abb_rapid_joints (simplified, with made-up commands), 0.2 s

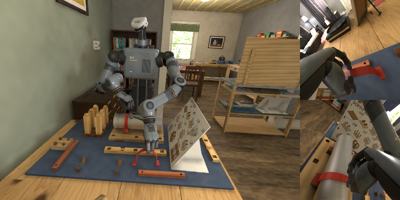R joints 9 26 -29 129 49 -87 -25, 417 -42 902, -1 0 -100, 22 97 0, 0, tips 16 40 107, 24 51 108, 6 44 69, -13 41 61. L joints 53 28 -65 65 24 -65 80, 715 130 824, -1 0 -100, -94 -35 0, 7, tips 17 -29 108, 25 -61 108, 6 -44 69, -13 -40 61. Torso joints 682. Base. Camera 1332 159 1322, -94 -5 -34, -7 100 5
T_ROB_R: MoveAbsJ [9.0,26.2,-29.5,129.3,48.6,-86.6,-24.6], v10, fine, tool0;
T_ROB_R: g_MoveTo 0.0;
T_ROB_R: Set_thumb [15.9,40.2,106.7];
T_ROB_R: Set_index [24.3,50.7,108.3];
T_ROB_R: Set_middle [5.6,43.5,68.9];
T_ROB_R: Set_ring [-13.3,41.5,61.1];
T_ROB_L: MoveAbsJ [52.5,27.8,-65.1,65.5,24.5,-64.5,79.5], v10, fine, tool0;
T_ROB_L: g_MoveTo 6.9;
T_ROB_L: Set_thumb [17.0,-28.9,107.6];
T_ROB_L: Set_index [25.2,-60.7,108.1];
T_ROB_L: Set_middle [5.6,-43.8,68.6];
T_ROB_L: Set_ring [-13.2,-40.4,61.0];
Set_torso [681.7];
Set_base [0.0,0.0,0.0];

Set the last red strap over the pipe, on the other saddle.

T_ROB_R: Set_thumb [16.7,41.1,106.5];
T_ROB_R: Set_index [24.1,49.5,108.1];
T_ROB_R: Set_ring [-13.4,41.4,60.8];
T_ROB_L: MoveAbsJ [52.8,28.1,-64.7,66.2,24.8,-65.2,79.2], v40, fine, tool0;
T_ROB_L: g_MoveTo 0.0;
T_ROB_L: Set_thumb [18.1,-32.9,106.4];
T_ROB_L: Set_index [25.3,-58.4,107.0];
T_ROB_L: Set_middle [5.6,-43.8,66.5];
T_ROB_L: Set_ring [-13.2,-41.4,59.0];
